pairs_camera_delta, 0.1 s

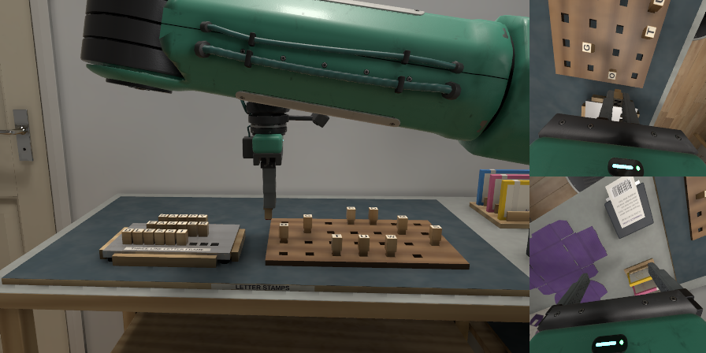R 620 -101 776, 1 98 21, -95 -6 30, 110. L 9 41 785, 2 97 22, -6 22 -97, 16. Base. Camera 320, -1 -98 -22

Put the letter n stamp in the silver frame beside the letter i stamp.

R: position x=+0 y=+0 z=+0 rotation rx=+0.0 ry=+0.0 rz=-0.1 | L: position x=-54 y=+3 z=-9 rotation rx=+0.0 ry=-0.1 rz=+0.2 grip=-16 | base forward=+0 left=+0 turn_left=+0.0
